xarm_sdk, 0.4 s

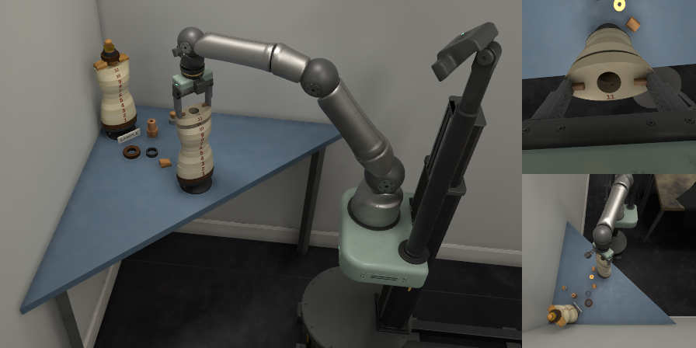R 617 -104 313, 0 -1 -100, -71 -71 0, 94. Base. Camera 352 1249 1364, 3 -72 -69, -99 -9 6
arm.set_servo_cartesian([617.3, -104.5, 312.9, 179.9, -0.3, -45.0])
arm.set_gripper_position(727)
base.move(0.0, 0.0, 0.0)

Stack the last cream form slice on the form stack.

arm.set_servo_cartesian([618.0, -103.6, 298.4, 179.9, -0.3, -45.0])
arm.set_gripper_position(682)
base.move(-0.2, 0.0, 0.0)
